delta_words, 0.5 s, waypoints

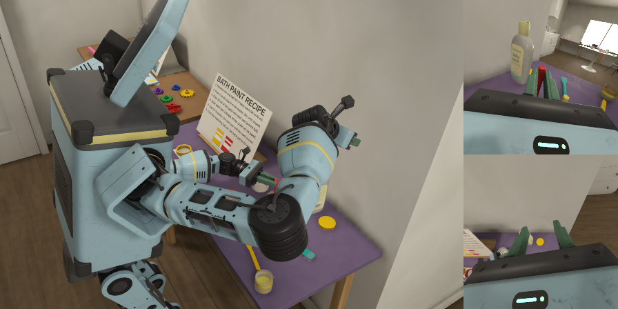R 317 640 914, 62 57 54, 66 -1 -75, 50. L 162 1003 1143, 86 0 -52, -52 0 -86, 13. Base. Camera 1127, 0 61 79, 100 0 0

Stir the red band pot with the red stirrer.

R left 1 L right 8 away 7 tipaway 0 close 12 B500500500
